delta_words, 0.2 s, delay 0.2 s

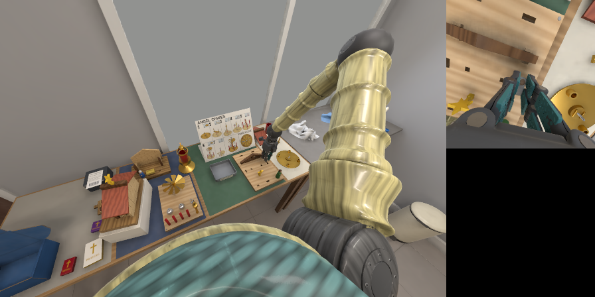R 295 778 673, -1 100 0, 89 1 45, 13. Base. Camera 826, 0 72 70, 100 0 0

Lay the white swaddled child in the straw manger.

R left 51 up 84 near 16 ccw 2 close 13 B500500500
